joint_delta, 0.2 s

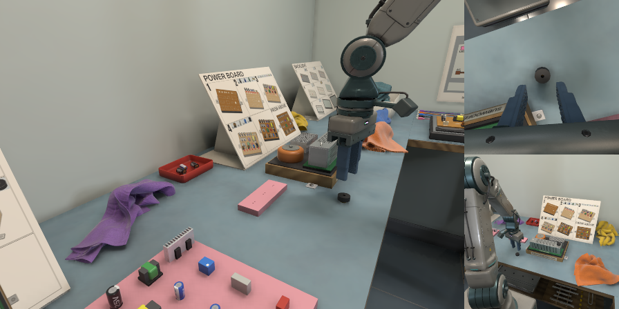R joints -25 14 -9 129 4 37 26, 413 112 873, 0 0 -100, 21 98 0, 36. Torso joints 442. Base. Camera 309 660 1105, 56 -76 -35, -81 -58 -4

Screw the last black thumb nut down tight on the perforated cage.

R498502500499499500505500 B500500500
